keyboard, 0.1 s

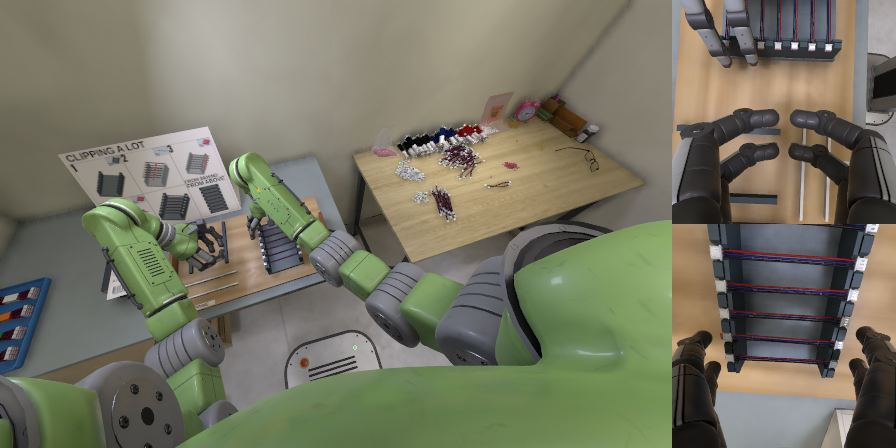R -213 656 409, 0 100 0, -90 0 -43, 126, tips 18 -79 144, 18 79 144, -18 79 144, -18 -78 144. L -347 614 285, 41 90 15, 34 0 -94, 9, tips 18 12 131, 18 -12 131, -18 -12 131, -18 12 131. Base. Camera 714, 0 85 53, 100 0 0

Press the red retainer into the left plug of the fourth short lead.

R> w1 x2 thumb 0 5 1 index 0 -5 1 middle 0 -5 1 ring 0 5 0
